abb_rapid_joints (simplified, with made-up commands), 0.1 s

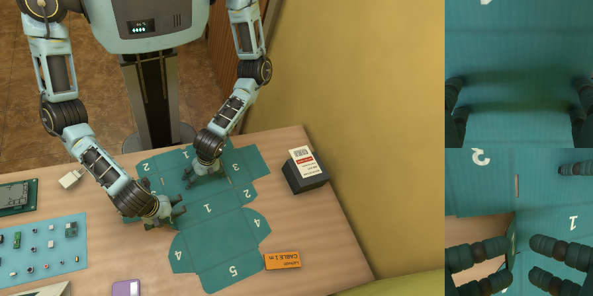R joints 27 15 -29 77 43 -86 -66, 498 -109 57, 1 34 -94, 0 94 34, 15, tips 19 -14 107, 19 17 109, -19 17 109, -19 -14 107. L joints 27 15 -58 87 30 -90 -37, 397 47 14, 0 0 -100, 1 100 0, 112, tips 18 67 131, 19 -67 130, -19 -66 131, -19 67 131. Torso joints 757. Base. Camera 767 -147 915, -43 28 -86, 39 92 11
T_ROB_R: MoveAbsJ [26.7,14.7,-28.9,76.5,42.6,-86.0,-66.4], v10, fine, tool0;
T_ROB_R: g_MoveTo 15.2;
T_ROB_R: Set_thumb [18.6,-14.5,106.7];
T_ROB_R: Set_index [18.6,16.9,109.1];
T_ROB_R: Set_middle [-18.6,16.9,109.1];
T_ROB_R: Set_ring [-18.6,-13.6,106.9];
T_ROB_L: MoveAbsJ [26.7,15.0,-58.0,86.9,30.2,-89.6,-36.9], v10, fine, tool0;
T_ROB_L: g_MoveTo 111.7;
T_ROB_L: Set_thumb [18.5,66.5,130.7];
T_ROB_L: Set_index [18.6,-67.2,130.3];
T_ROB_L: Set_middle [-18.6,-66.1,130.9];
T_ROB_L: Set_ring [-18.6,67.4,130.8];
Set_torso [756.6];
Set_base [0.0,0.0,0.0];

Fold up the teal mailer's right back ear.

T_ROB_R: MoveAbsJ [27.4,9.6,-29.8,73.4,42.9,-82.9,-64.9], v300, fine, tool0;
T_ROB_R: g_MoveTo 14.0;
T_ROB_R: Set_thumb [18.6,-13.5,108.7];
T_ROB_R: Set_index [18.6,17.2,108.6];
T_ROB_R: Set_middle [-18.6,17.2,108.6];
T_ROB_R: Set_ring [-18.6,-16.3,108.3];
T_ROB_L: MoveAbsJ [26.7,14.5,-58.4,85.2,30.2,-88.6,-37.4], v80, fine, tool0;
T_ROB_L: g_MoveTo 102.5;
T_ROB_L: Set_thumb [18.5,62.3,132.7];
T_ROB_L: Set_index [18.6,-66.5,130.4];
T_ROB_L: Set_middle [-18.6,-65.6,131.2];
T_ROB_L: Set_ring [-18.6,61.2,133.2];
Set_torso [755.3];
